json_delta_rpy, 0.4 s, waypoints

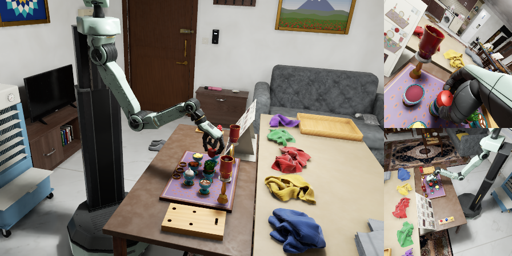R 570 418 921, -1 0 -100, 80 60 -1, 42, tips 19 25 149, 31 86 150, 8 85 150, -13 51 67. Base. Camera 1737 -414 1642, -79 47 -39, 50 87 5

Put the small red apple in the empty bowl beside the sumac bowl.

{"arm": {"position": {"x": 16.8, "y": -9.0, "z": -15.9}, "rotation": {"roll": 0.1, "pitch": -0.4, "yaw": -0.1}, "grip": 0.24, "thumb": {"thumb_x": 1.3, "thumb_y": 12.4, "thumb_z": -2.4}, "index": {"index_x": -1.5, "index_y": -5.9, "index_z": -1.0}, "middle": {"middle_x": -0.3, "middle_y": -7.2, "middle_z": -1.9}, "ring": {"ring_x": 0.0, "ring_y": 0.0, "ring_z": -0.1}}, "base": {"forward": -0.2, "left": 0.0, "turn_left": 0.0}}
